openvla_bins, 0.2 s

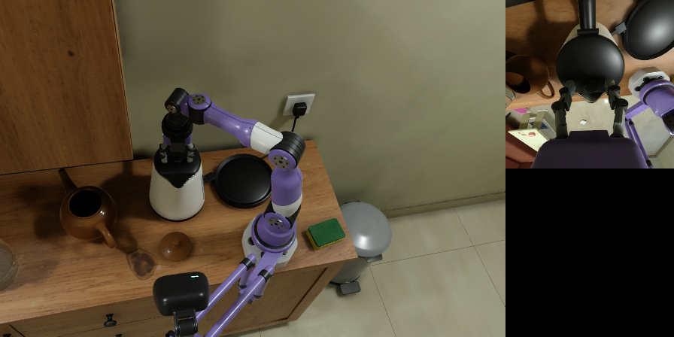R -187 -28 1115, -14 54 83, 98 -2 18, 49. Camera 1165, 14 -54 -83

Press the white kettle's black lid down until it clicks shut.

126 103 137 128 129 129 187
